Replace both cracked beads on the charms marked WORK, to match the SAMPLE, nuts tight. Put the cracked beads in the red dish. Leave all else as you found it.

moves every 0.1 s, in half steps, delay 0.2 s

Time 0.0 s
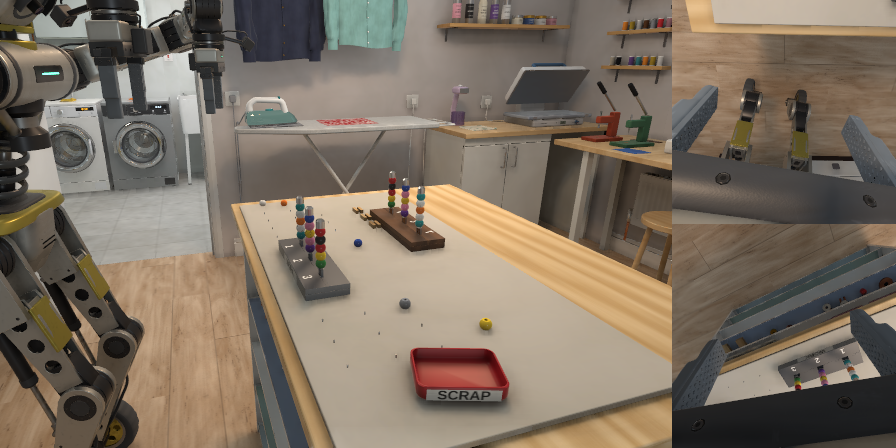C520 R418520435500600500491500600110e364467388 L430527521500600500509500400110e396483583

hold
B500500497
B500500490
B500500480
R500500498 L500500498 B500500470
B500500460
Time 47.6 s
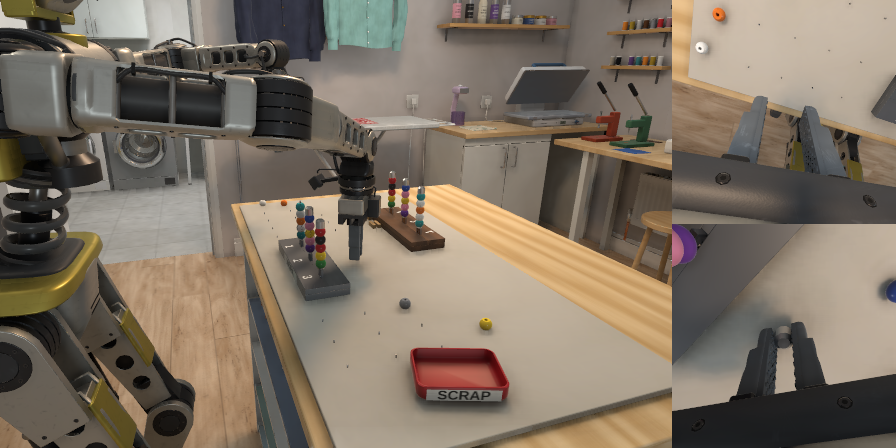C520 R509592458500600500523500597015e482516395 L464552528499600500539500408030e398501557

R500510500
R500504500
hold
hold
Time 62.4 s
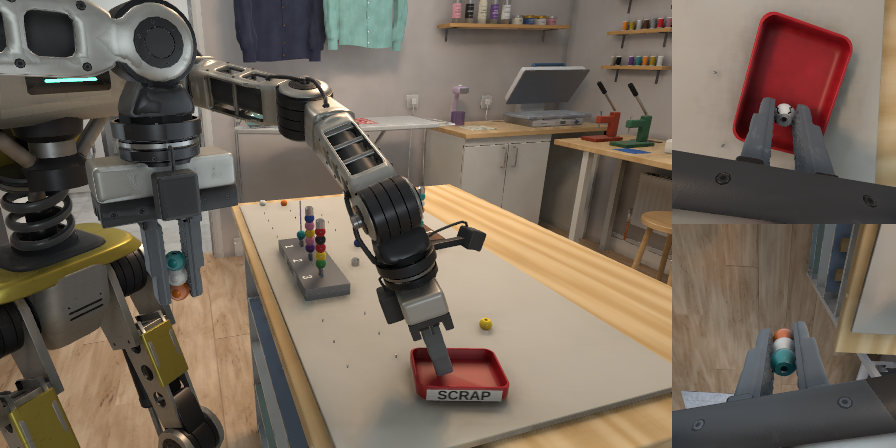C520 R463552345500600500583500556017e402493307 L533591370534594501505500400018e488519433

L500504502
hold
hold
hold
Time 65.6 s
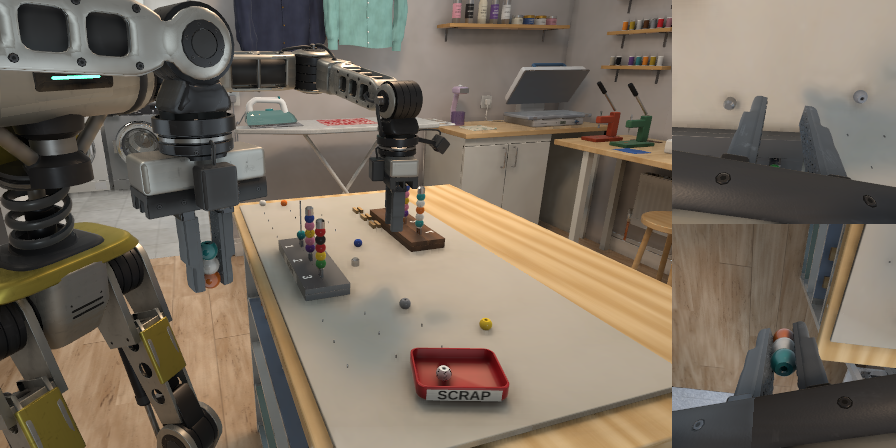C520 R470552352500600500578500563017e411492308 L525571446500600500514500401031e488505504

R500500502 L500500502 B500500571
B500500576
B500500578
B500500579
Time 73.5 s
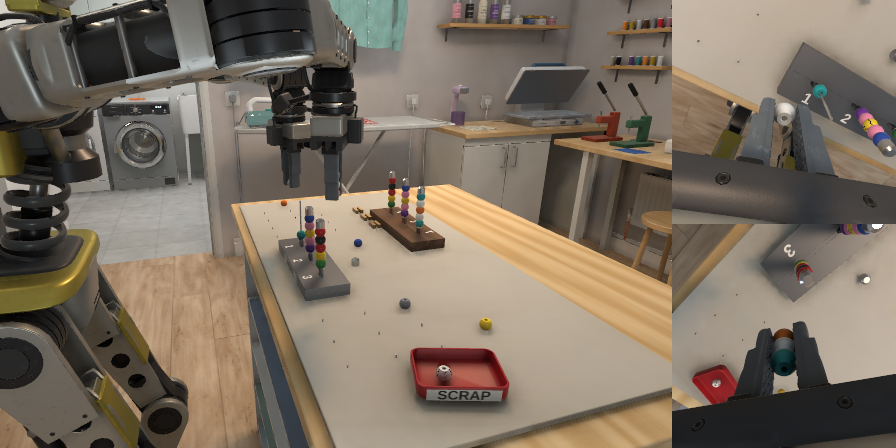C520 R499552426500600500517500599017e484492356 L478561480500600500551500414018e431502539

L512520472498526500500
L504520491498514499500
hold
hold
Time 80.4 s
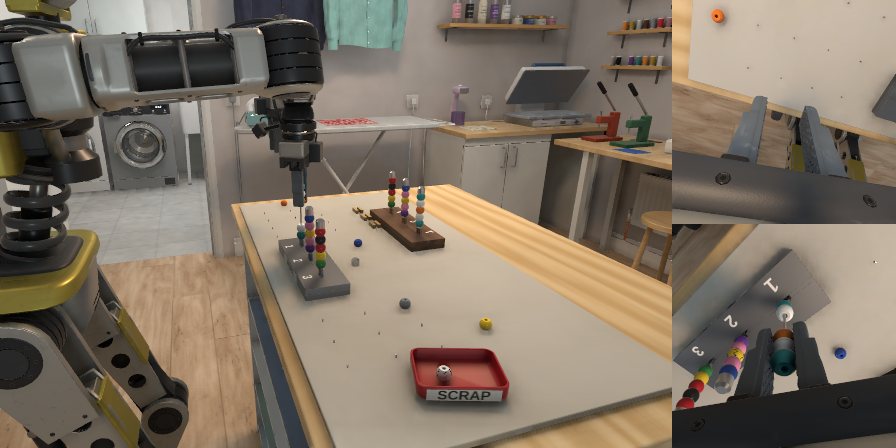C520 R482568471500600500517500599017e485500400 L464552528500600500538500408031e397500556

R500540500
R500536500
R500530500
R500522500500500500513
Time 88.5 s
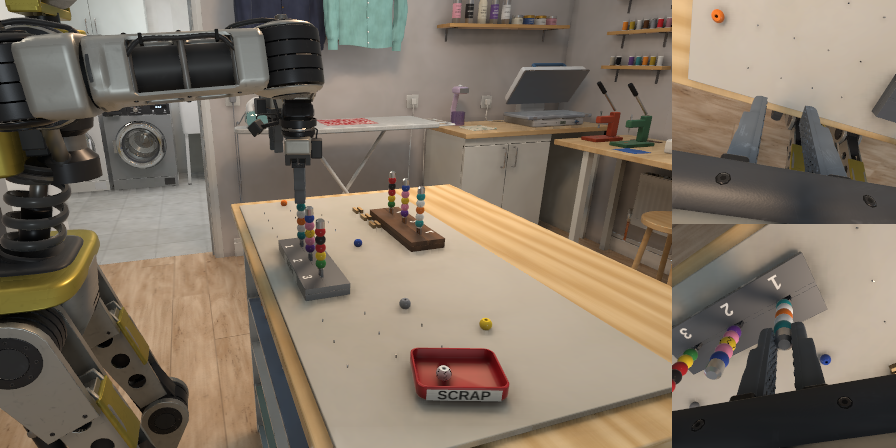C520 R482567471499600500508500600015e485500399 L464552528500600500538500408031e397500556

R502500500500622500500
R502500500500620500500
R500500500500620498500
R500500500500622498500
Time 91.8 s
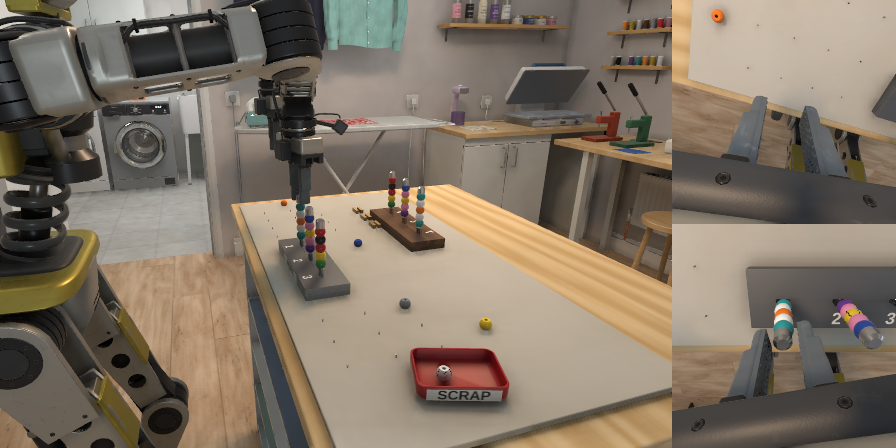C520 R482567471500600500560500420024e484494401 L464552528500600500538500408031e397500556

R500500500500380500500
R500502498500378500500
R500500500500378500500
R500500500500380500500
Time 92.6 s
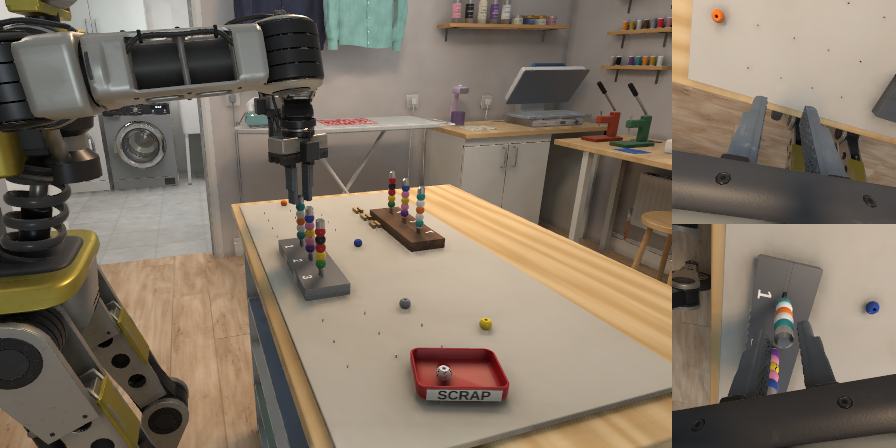C520 R482567471500600500566500575024e485499400 L464552528500600500538500408031e397500556

R500500500498378500500
R500500502500380500500
R500500500500380502500
R500500500500380500500
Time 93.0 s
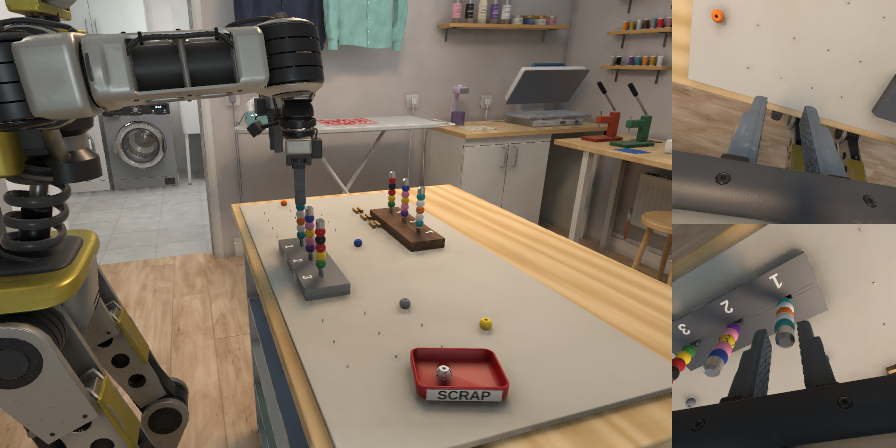C520 R482567471500600500482500598024e485500400 L464552528500600500538500408031e397500556

R500500500500380500500
R500500500500386500475
R500500500500428500500
R500500500500474500500
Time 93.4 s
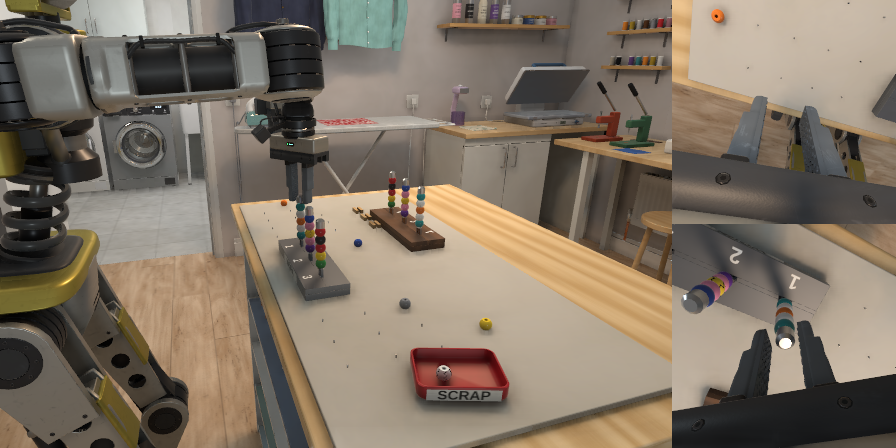C520 R482567471500600500413500548024e485502399 L464552528500600500538500408031e397500556

hold
hold
hold
R500500500500550500500
R500500500500598500500
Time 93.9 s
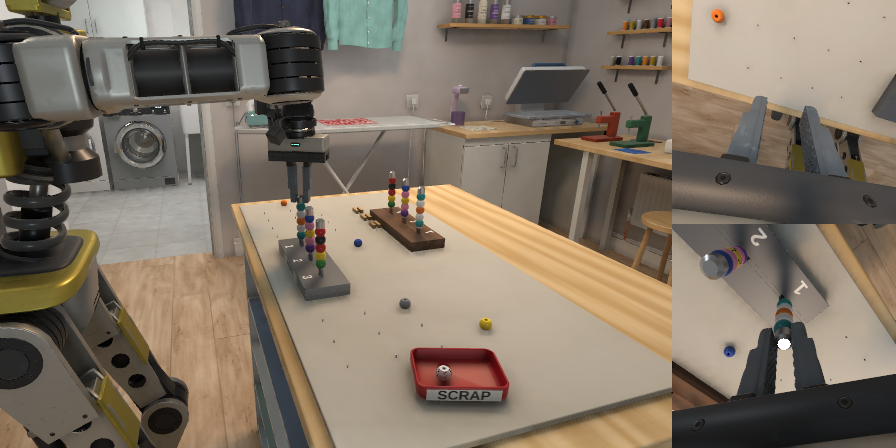C520 R482567471500600500402500518015e485502399 L464552528500600500538500408031e397500556

R500500500500618500500
R500500500500620500500e499486502
R500500500500622500500
R500500500500620500500
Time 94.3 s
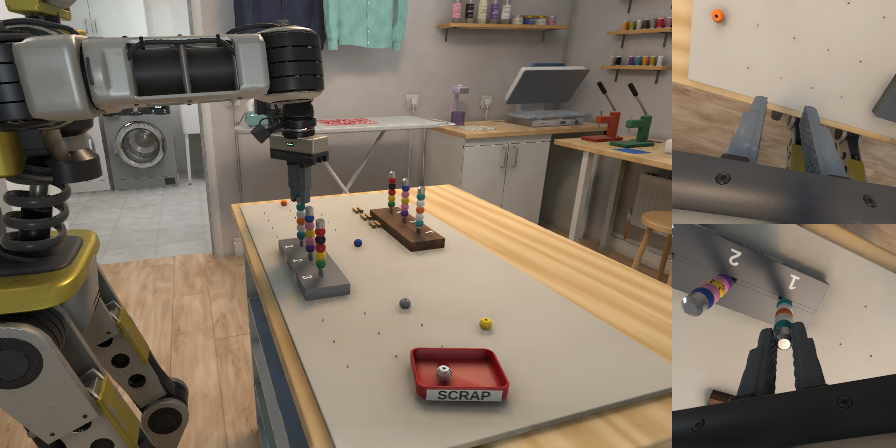C520 R482567471500600500427500569015e485502399 L464552528500600500538500408031e397500556

R500500500500620500500
R502500500500620498500
R502500500500622498500
R500500500500622500500
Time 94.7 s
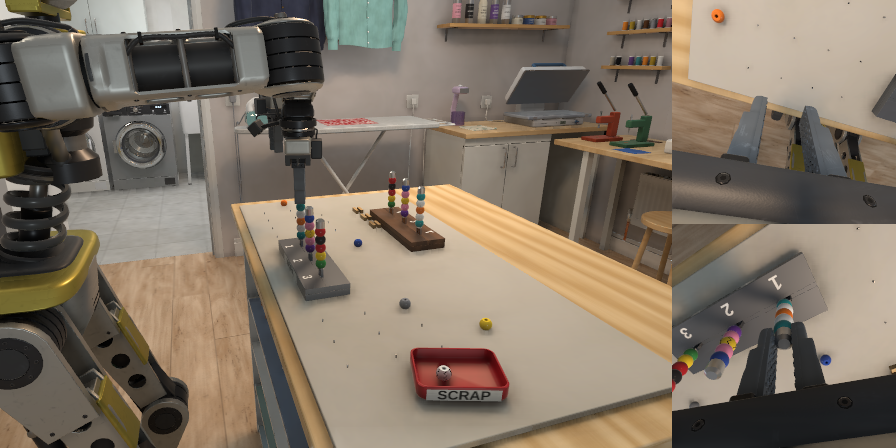C520 R482567471499600500507500600015e485500400 L464552528500600500538500408031e397500556

R500500500500620500500
R500500500500620500500
R500500500500622498500
R500500500500622498500e497484505
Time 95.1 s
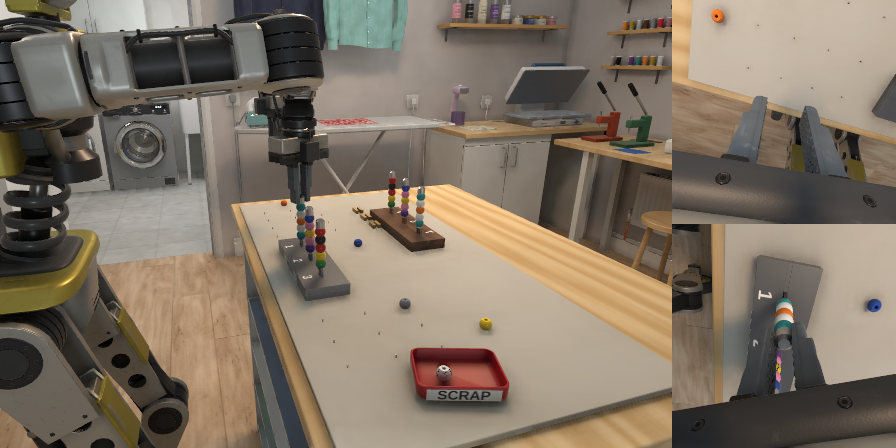C520 R482567471500600500582501557015e485499400 L464552528500600500538500408031e397500556

R502500501500620498500
R502500501500620498500
R502500500500620498500
R500500500501622498500
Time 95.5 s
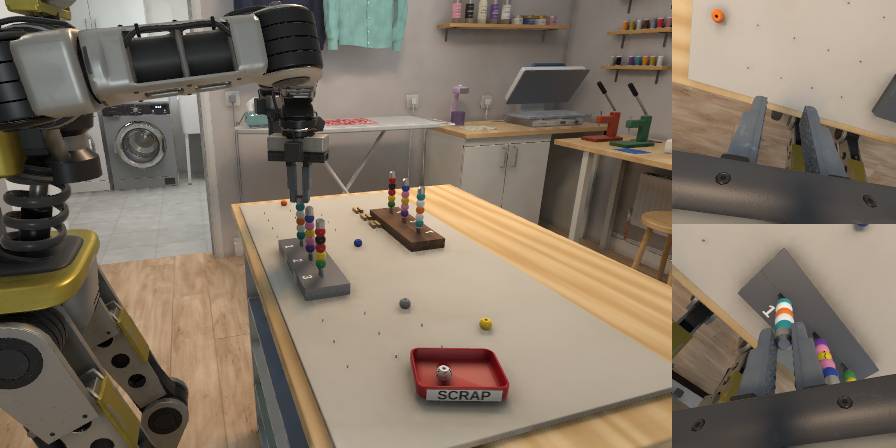C520 R482567471499600499596500472015e484496401 L464552528500600500538500408031e397500556

R500500500500622498500
R502500500500620500500
R502500500500620500500
R500500498500620500500e495480505
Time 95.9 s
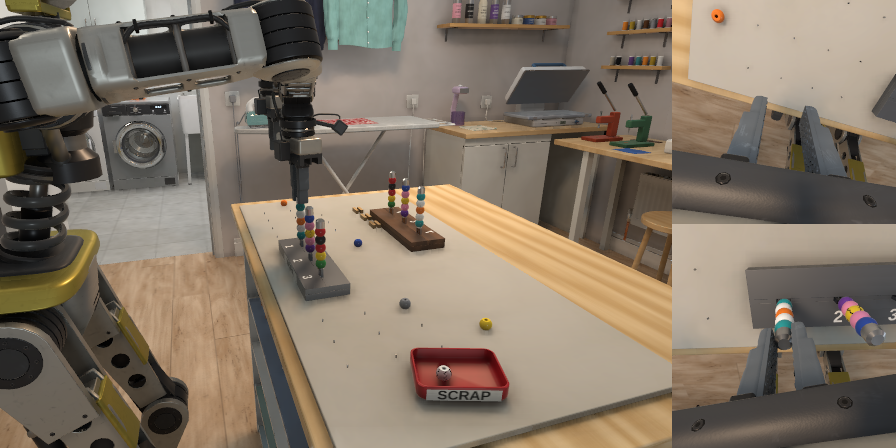C520 R482567471500600500538500407015e484494401 L464552528500600500538500408031e397500556

R500500500500620498500
R500500500500622500500
R500500500500622500500
R500500500500612500510
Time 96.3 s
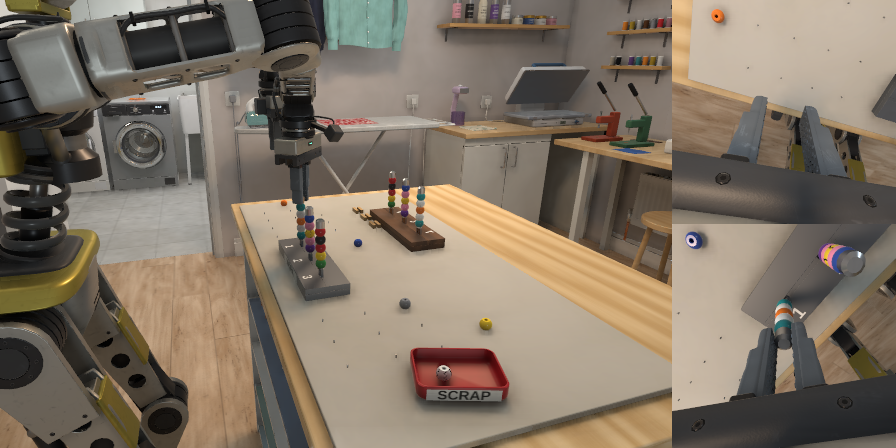C520 R482567471500600500452500412015e483491402 L464552528500600500538500408031e397500556

R500500500500570500500
R500498500500528500500
hold
R500500500
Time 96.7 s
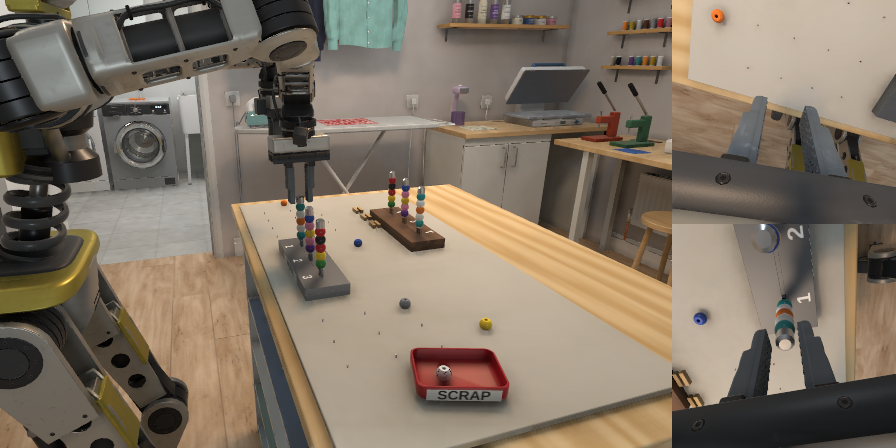C520 R482567471500600500405500468025e482488402 L464552528500600500538500408031e397500556

hold
hold
R500500500500450500500
R500500500500400500500
R500500500500380500500
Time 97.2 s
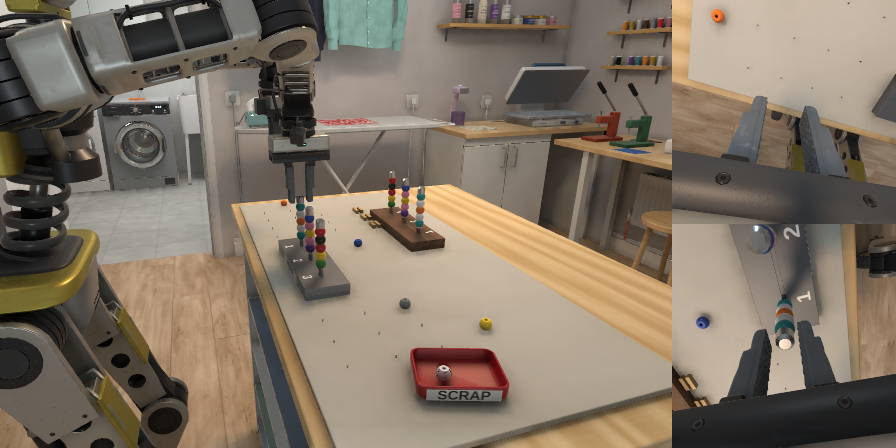C520 R482567471500600500406500467025e482488402 L464552528500600500538500408031e397500556

R500500500500380500500
R500500500500380500500
R500500500500378500500
R500500500500378500500
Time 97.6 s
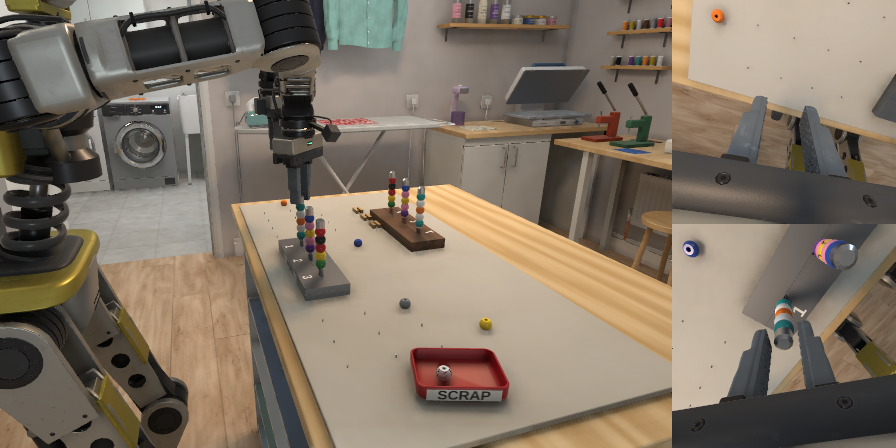C520 R482567471500600500465500406025e483491401 L464552528500600500538500408031e397500556

R500500500500380500500
R500500500500380500500
R500502500500380500500
R500500500500380500500
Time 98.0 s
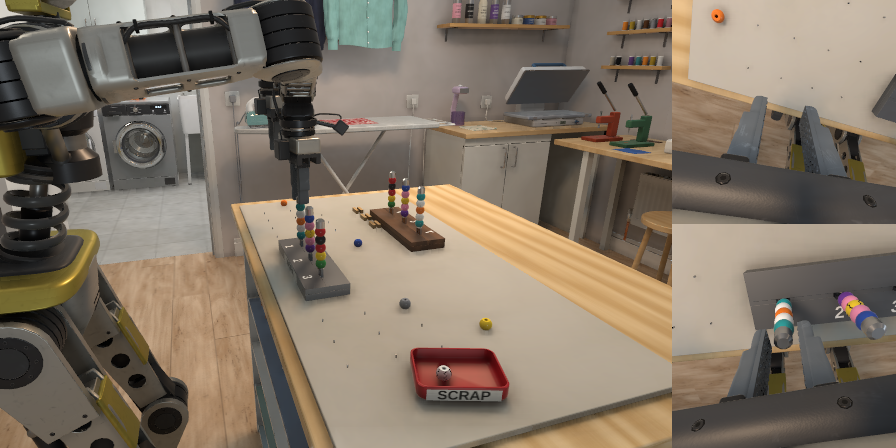C520 R482567471500600500551500414025e484495401 L464552528500600500538500408031e397500556

R502500500500378500500
R500500500500378500500e501504496
R500500500500380500500
R500500500500380500500
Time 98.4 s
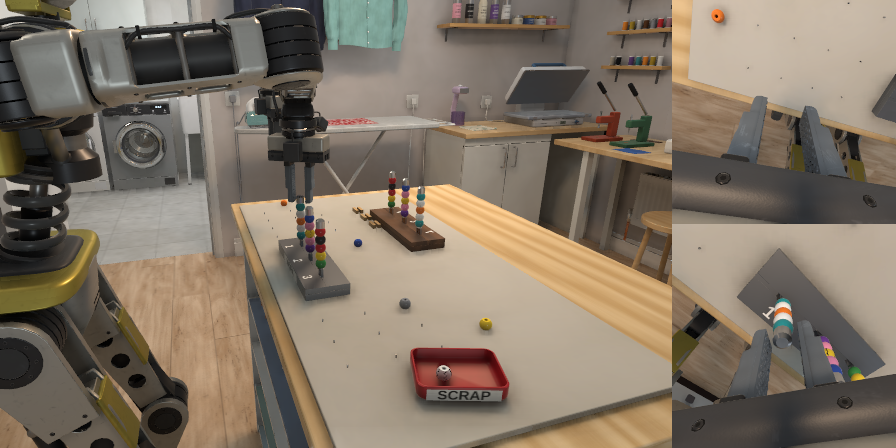C520 R482567471500600499599500486025e484497400 L464552528500600500538500408031e397500556

R500500500500380500500
R500500500500378500500
R500500500500378502500
R500500500500380502500
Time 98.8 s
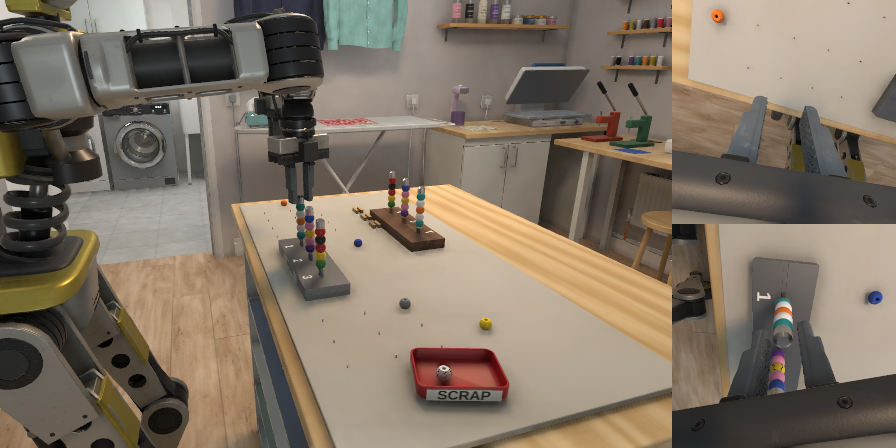C520 R482567471500600500574500568025e485499400 L464552528500600500538500408031e397500556

R500500500500380500500
R500500500500378500500
R500500500500378500500
R500500500500380500500e500500500
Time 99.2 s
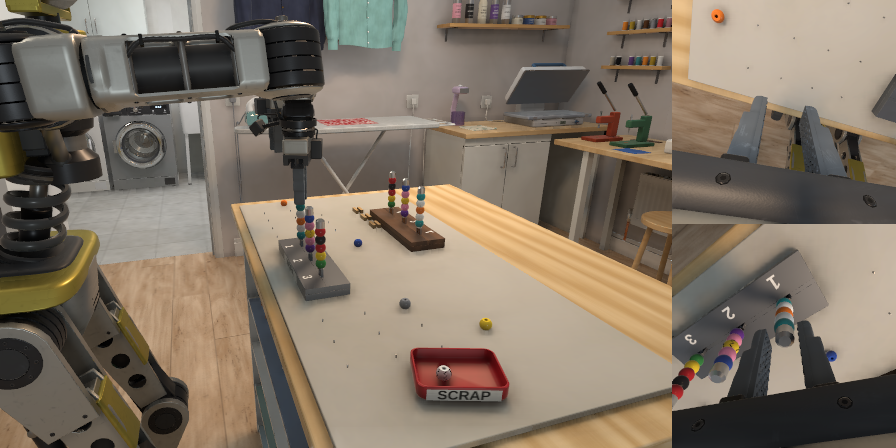C520 R482567471500600500493500600025e485501399 L464552528500600500538500408031e397500556

R500500500500380500500
R500500500500380500500
R500502500500388500475
R500500500500428500500
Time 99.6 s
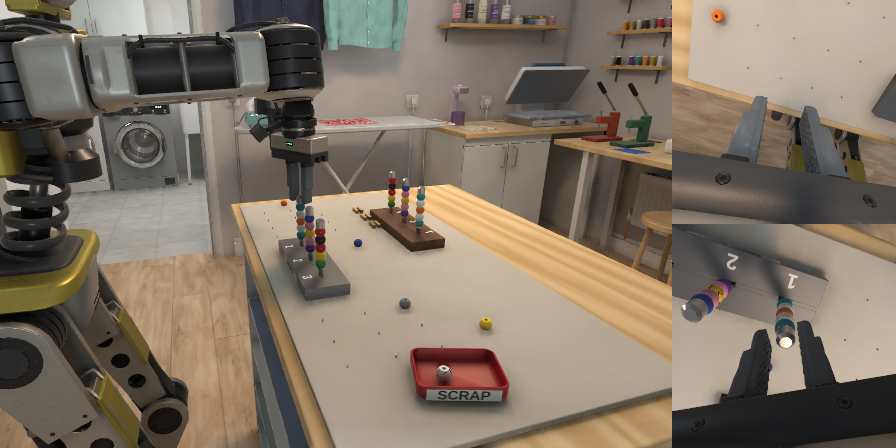C520 R482567471500600500418500558025e485501399 L464552528500600500538500408031e397500556

hold
R500500500500496500500
hold
hold
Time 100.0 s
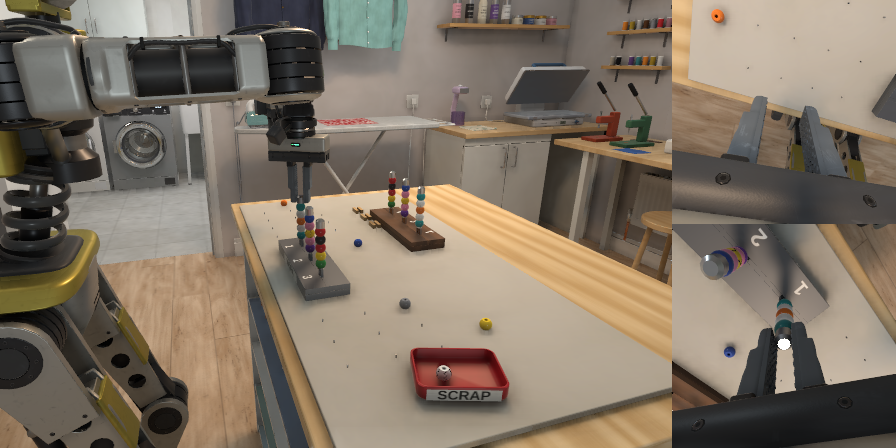C520 R482567471500600500402500518015e485502399 L464552528500600500538500408031e397500556

R500500500500550500500
R500500500500600500500
R500500500500618500500
R500500500500620500500e499486502
R500500502500620500500
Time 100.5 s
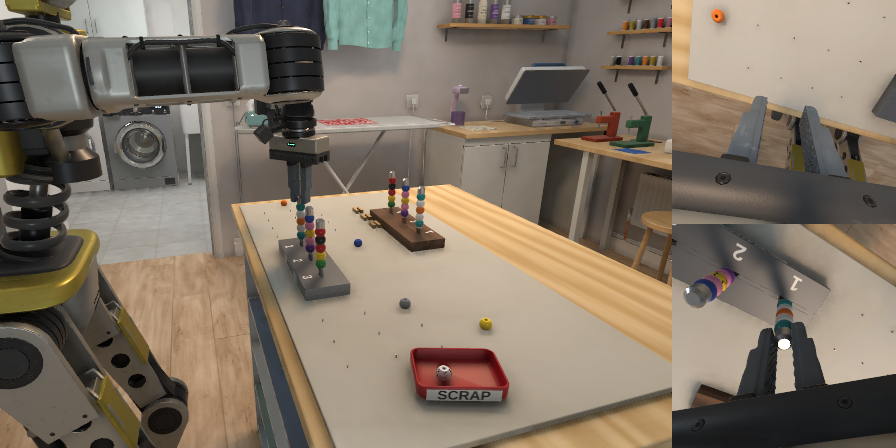C520 R482567471500600500420500560015e485502399 L464552528500600500538500408031e397500556

R500500502500620498500
R500500500500622498500
R500500500500622500500
R502500500500620500500
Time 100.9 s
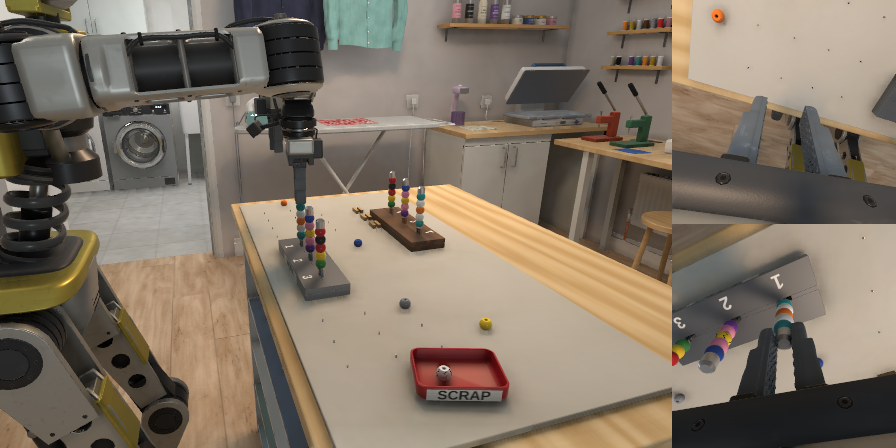C520 R482567471500600500496500600015e485500400 L464552528500600500538500408031e397500556

R502500500500620498500
R500500500500620498500
R500500500501622498500
R500500500502622500500
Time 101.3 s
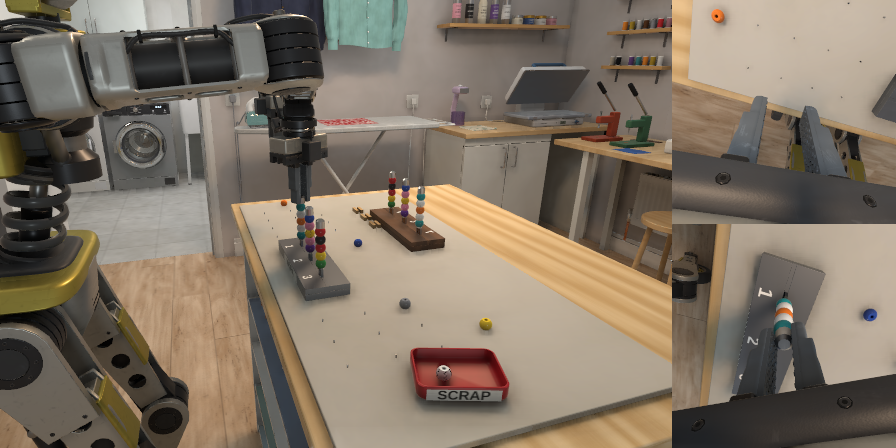C520 R482567471500600499575501566015e485499400 L464552528500600500538500408031e397500556

R502500500500620500500
R502500501500620500500
R500500502500622498500e497482503
R500500500500622498500
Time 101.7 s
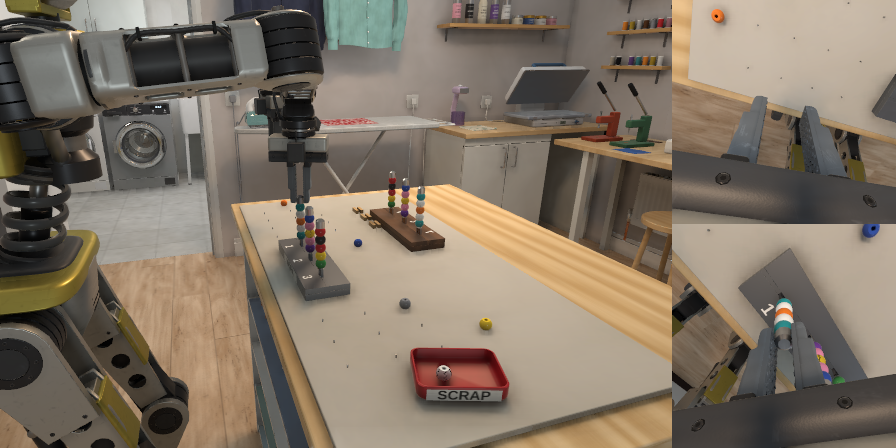C520 R482567471499600500598501483015e484498400 L464552528500600500538500408031e397500556

R502500500500620498500
R502498500500620498500
R502498500500620498500
R500500500500620500500
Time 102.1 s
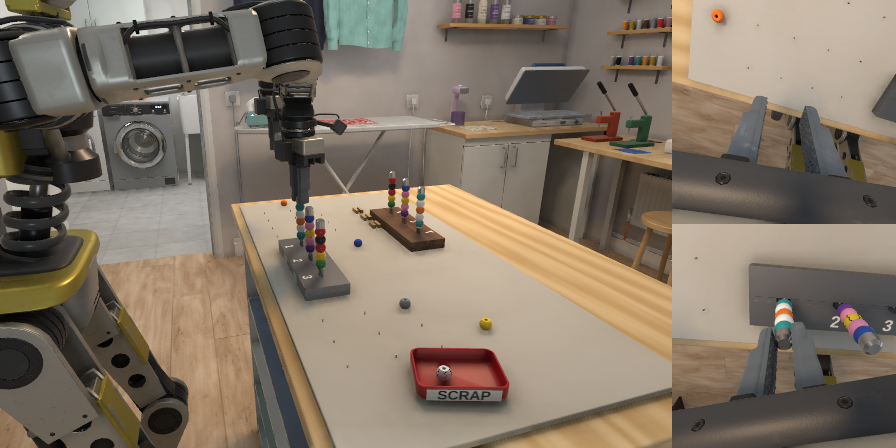C520 R482567471500600500548500412015e484495401 L464552528500600500538500408031e397500556

R500500500500622500500
R500500500500622500500
R500500500500620500500
R500500500500620500500e492478510
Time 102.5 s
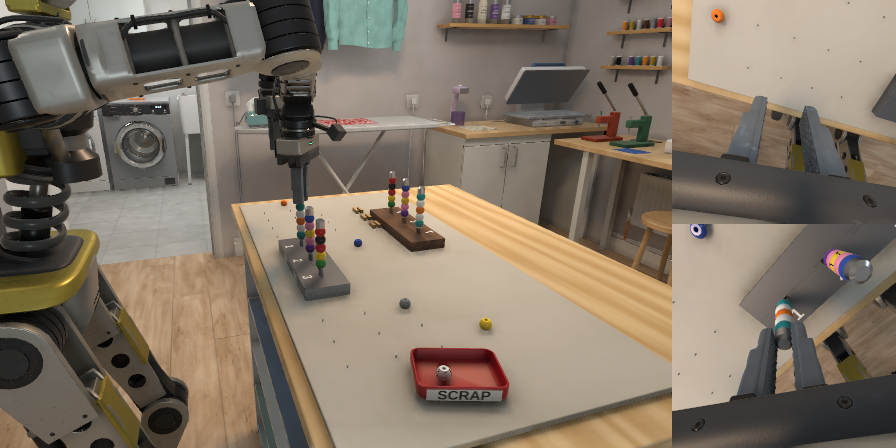C520 R482567471500600500462500408014e483493401 L464552528500600500538500408031e397500556

R500500500500612500510
R500498500500572500500
R500498500500528500500
hold
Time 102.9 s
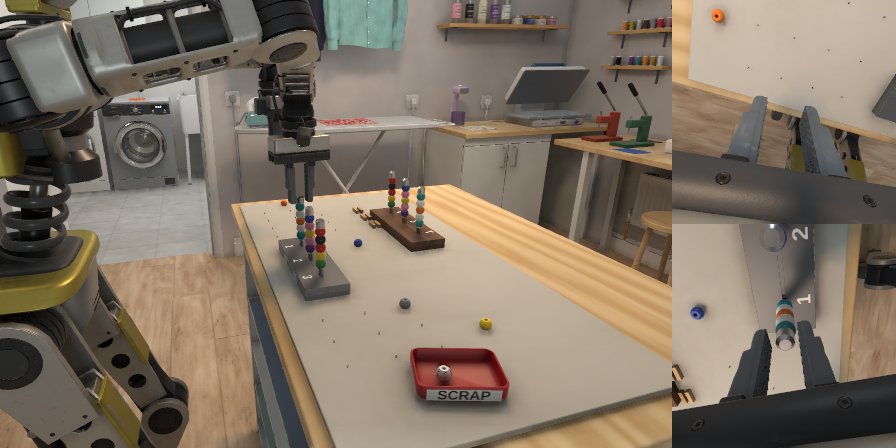C520 R482567471500600500406500465024e482489402 L464552528500600500538500408031e397500556

hold
hold
R500500500500450500500
R500502500500400500500
R500502500500380500500
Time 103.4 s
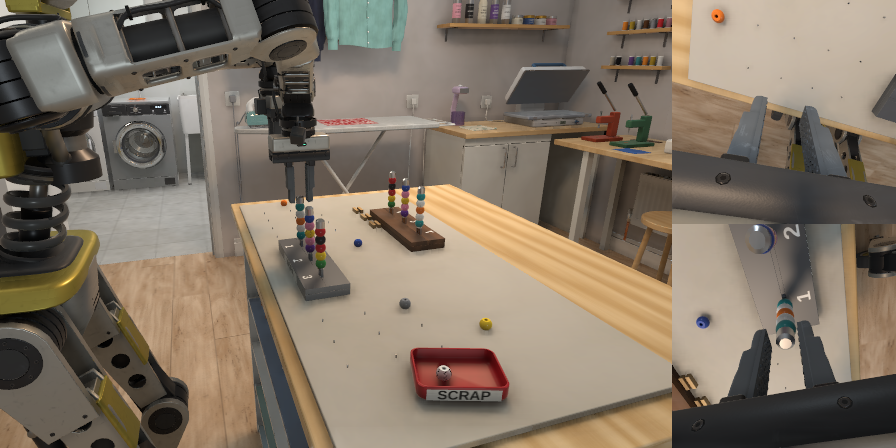C520 R482567471500600500405500470024e482488402 L464552528500600500538500408031e397500556

R500500500500380500500
R500500500500380500500
R500500500500378498500
R500500500500378498500
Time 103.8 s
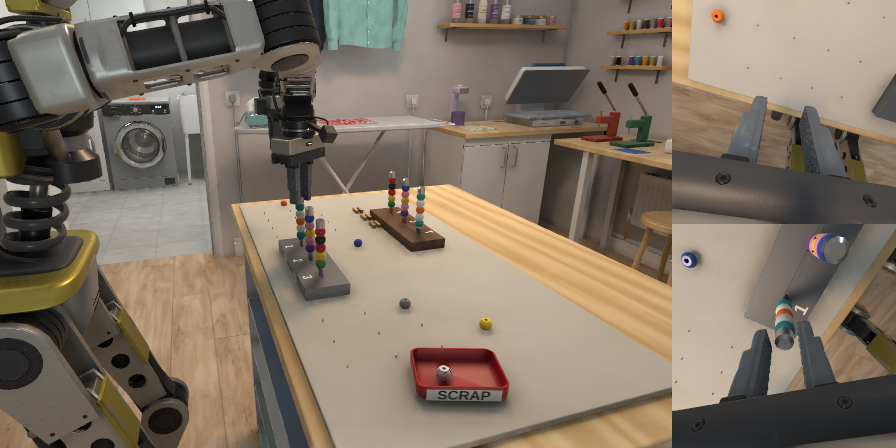C520 R482567471500600500455500411024e483492401 L464552528500600500538500408031e397500556

R500500500500380500500
R500500500500380500500
R500500498500380500500
R500500500500378500500
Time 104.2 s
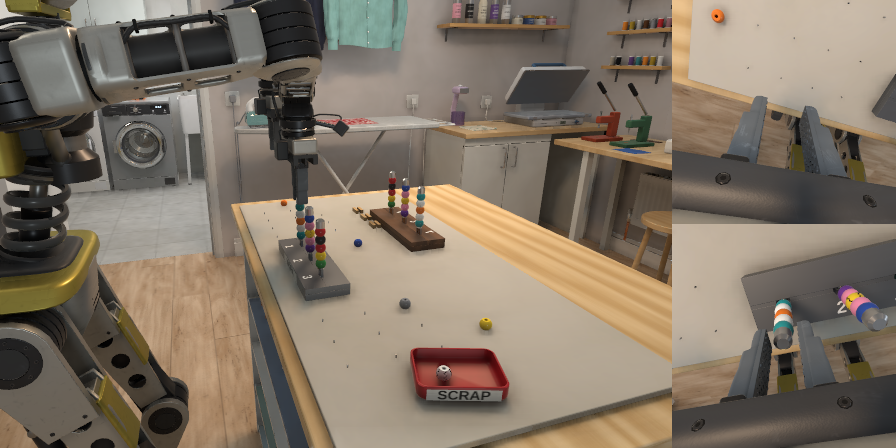C520 R482567471500600500541500409024e484495401 L464552528500600500538500408031e397500556

R500500500500378500500
R500500500500380500500
R500500500500380500500
R500500500500380500500e500504502
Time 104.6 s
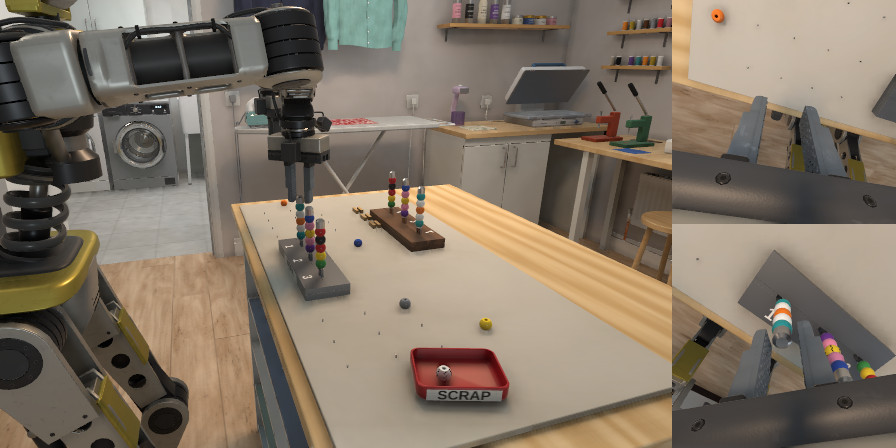C520 R482567471500600500597500475024e484497400 L464552528500600500538500408031e397500556

R500500500500380500500
R500500500500378500500
R500500500498378500500
R500500500500380500500
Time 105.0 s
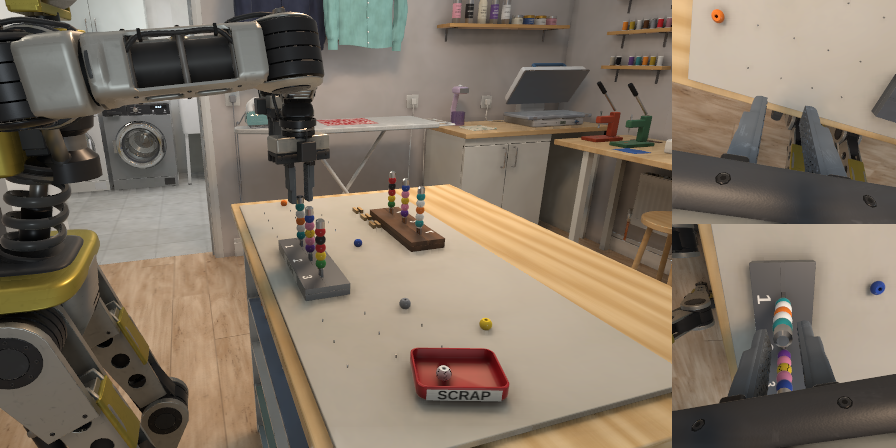C520 R482567471500600500581500559024e485499400 L464552528500600500538500408031e397500556

R500500502500380500500
R500500500500380500500
R500500500500378500500
R500500500500378500500
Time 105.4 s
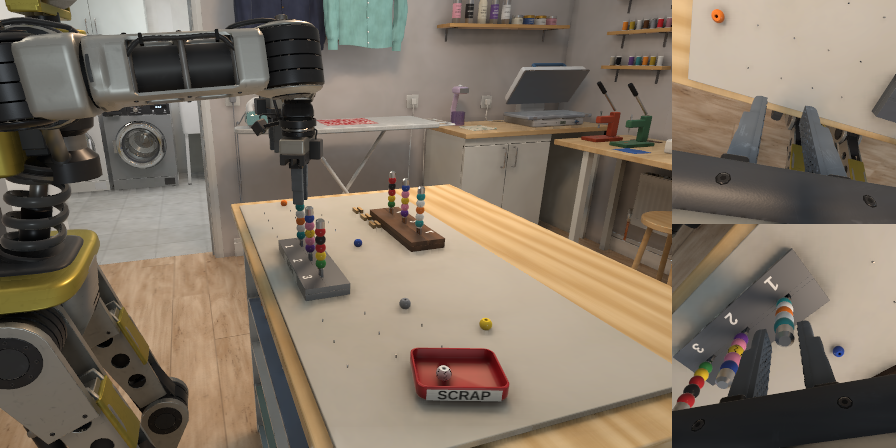C520 R482567471500600500505500600024e485501399 L464552528500600500538500408031e397500556

R500500500500380500500
R500500500500380500500
R500500500500388500475
R500500500500428500500
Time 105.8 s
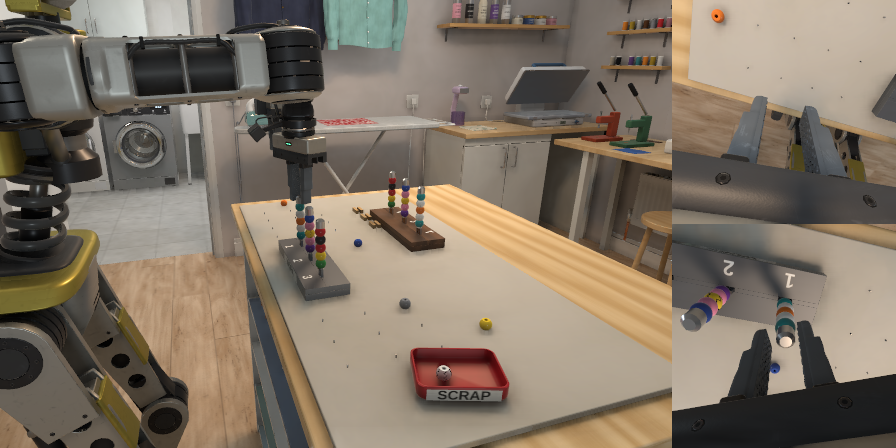C520 R482567471500600500425500566024e485502399 L464552528500600500538500408031e397500556

hold
hold
hold
hold
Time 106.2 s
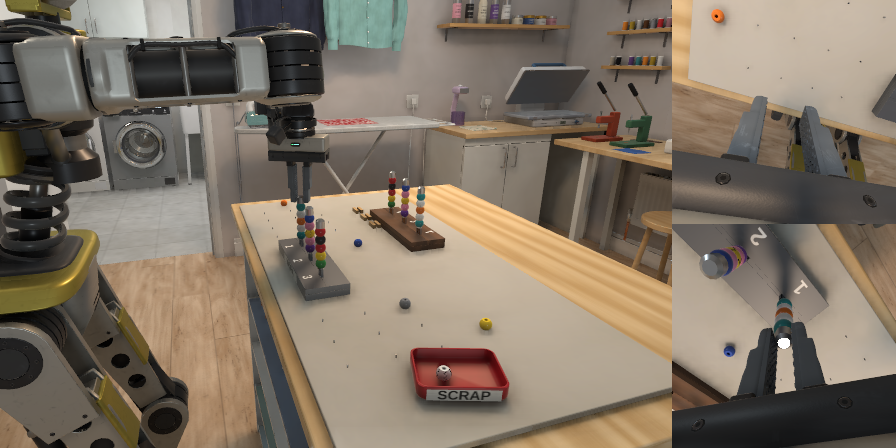C520 R482567471500600500402500518015e485503399 L464552528500600500538500408031e397500556

R500500500498548500500e499492502
R500500500498598500500
R500500500500620500500
R500500500500620500500
R500500500500620500500
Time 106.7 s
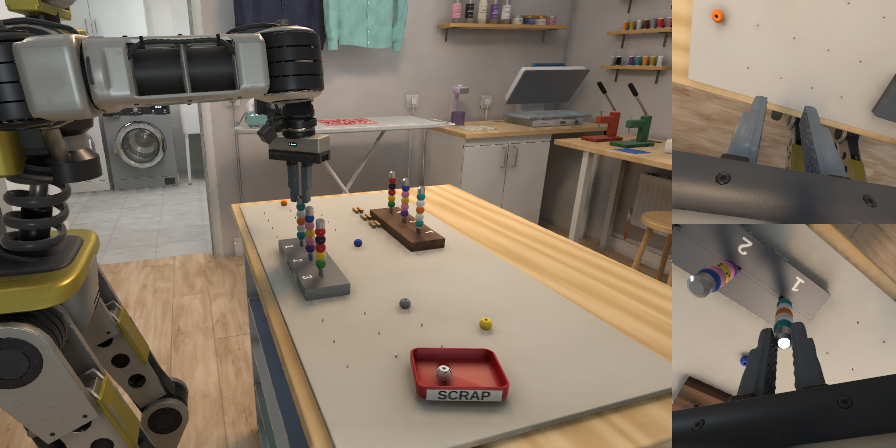C520 R482567471500600500414500551015e485502399 L464552528500600500538500408031e397500556

R500500500500620498500
R500500500500620498500e499490502
R500500500500622500500
R500500500500622500500
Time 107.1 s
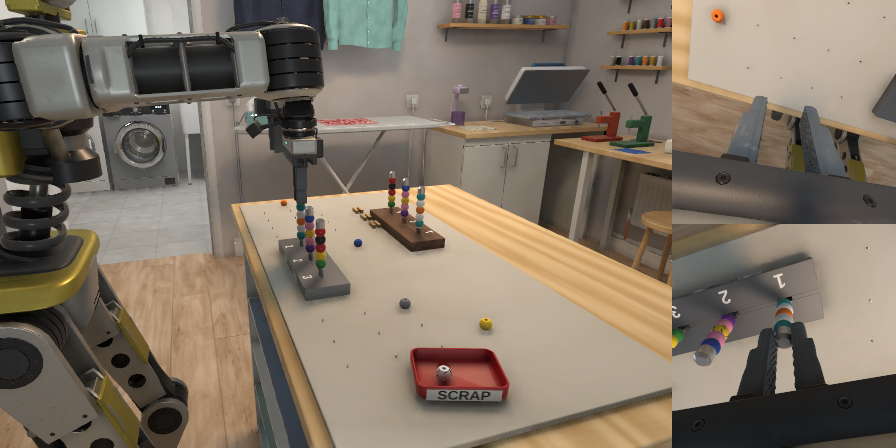C520 R482567471500600500485500599015e485501400 L464552528500600500538500408031e397500556

R502500500500620498500
R502500500500620498500
R500500500501622498500
R500500500501622498500e499486502
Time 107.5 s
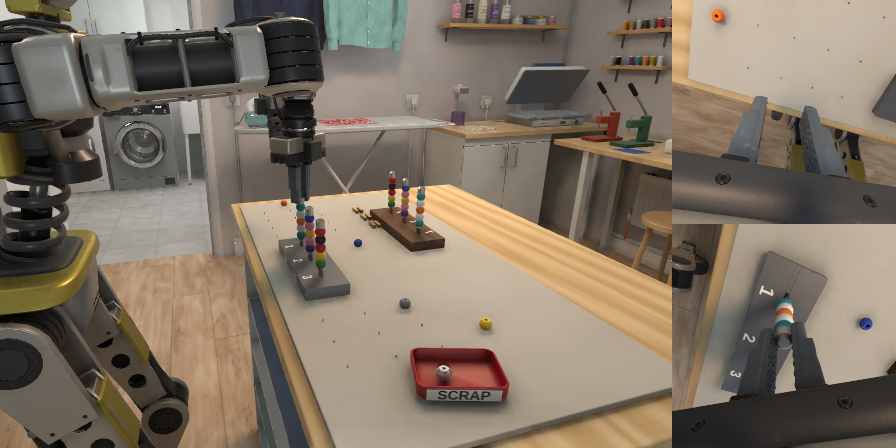C520 R482567471500600499568501574015e485500400 L464552528500600500538500408031e397500556

R500500502500620500500
R502500501500620500500
R502500500500620498500
R502500500500622498500
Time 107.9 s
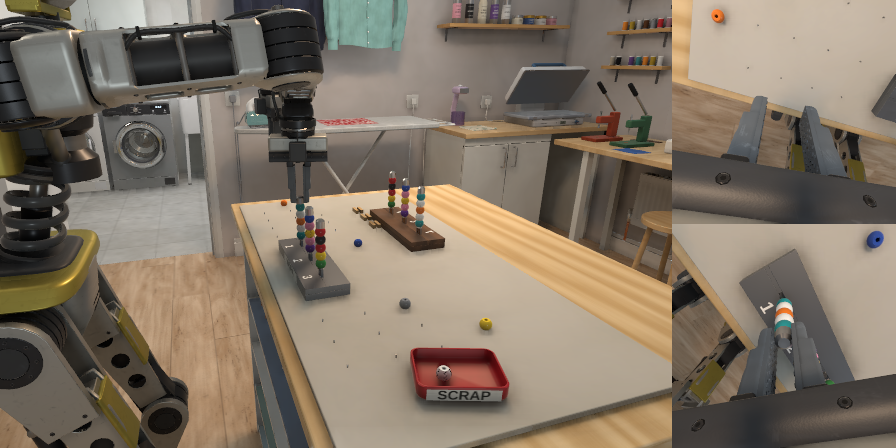C520 R482567471499600500600501493015e484497400 L464552528500600500538500408031e397500556

R502500500500622498500
R502500500500620498500e497484503
R500500500500620498500
R500500500500622498500
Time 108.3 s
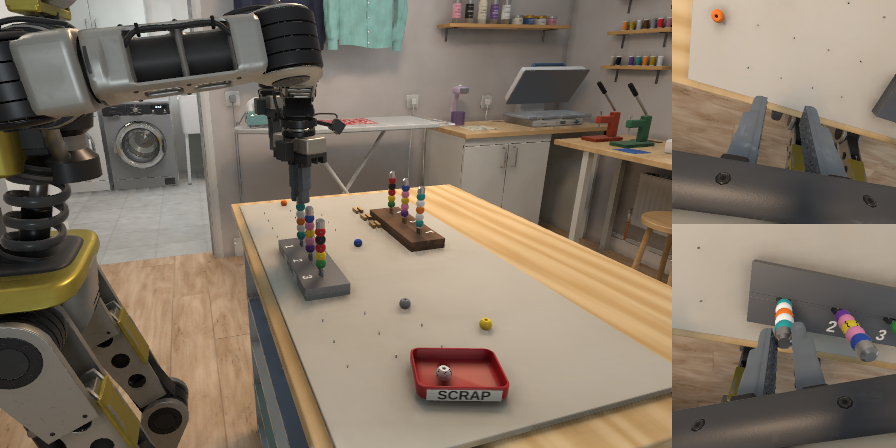C520 R482567471499600500557500418015e484496400 L464552528500600500538500408031e397500556

R500500500500622500500
R500500500500620500500
R500500500500620500500
R500500500500620500500e493478506
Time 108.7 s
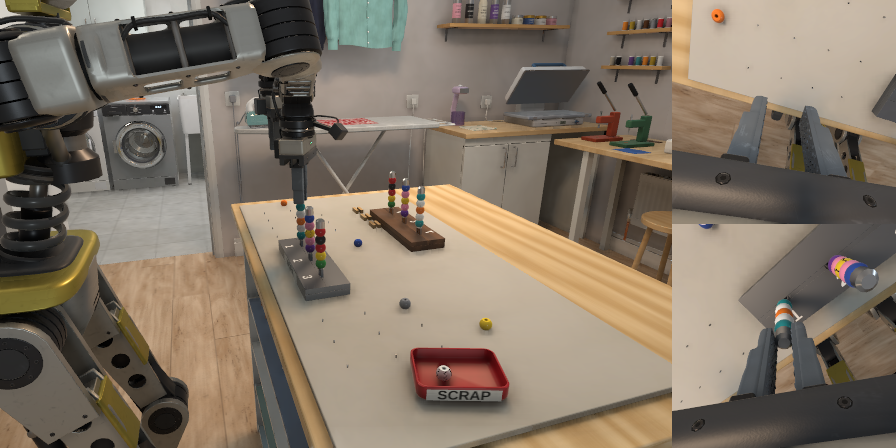C520 R482567471500600500472500404015e483493401 L464552528500600500538500408031e397500556

R500500500500612500510
R500500500500572500500
hold
R500500500500504500500
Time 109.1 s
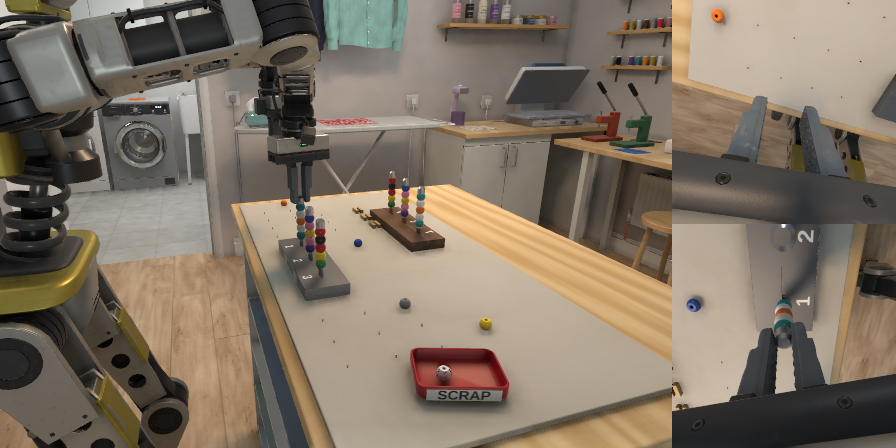C520 R482567471500600500409500459020e482489402 L464552528500600500538500408031e397500556

hold
hold
R500500500500450500500
R500500500500400500500
R500500500500380500500
